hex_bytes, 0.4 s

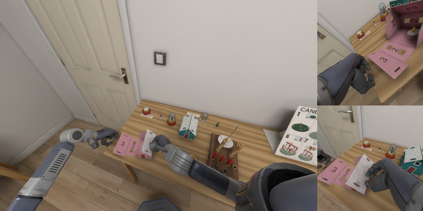R -28 551 273, -55 83 9, 17 0 98, 11, tips 15 34 124, 24 60 125, 6 60 126, -10 41 66, -21 39 59. L -285 616 338, 12 99 -3, -52 4 -85, 3, tips 17 -34 106, 18 -60 107, 6 -43 74, -10 -40 66, -22 -39 60. Base. Camera 1439, 0 67 74, 100 0 0

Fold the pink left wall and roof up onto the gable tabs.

800800800800800800E2A80080080080080080080080080080080080080080080086B7D18DD814823456F8A800800800800800800800800800800800800800800800800800800
